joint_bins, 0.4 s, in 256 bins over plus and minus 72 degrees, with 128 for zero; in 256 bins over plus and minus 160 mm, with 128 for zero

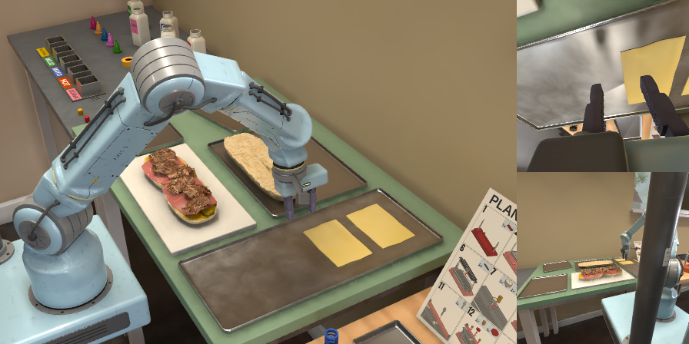R joints 50 37 49 113 -60 56 -77, 504 -129 953, 1 -8 -100, 100 -4 1, 40. Torso joints 524. Base. Camera -65 -1098 1787, 38 75 -55, 88 -48 -4

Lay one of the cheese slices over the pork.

135 140 127 115 130 130 111 142 129 128 128 128
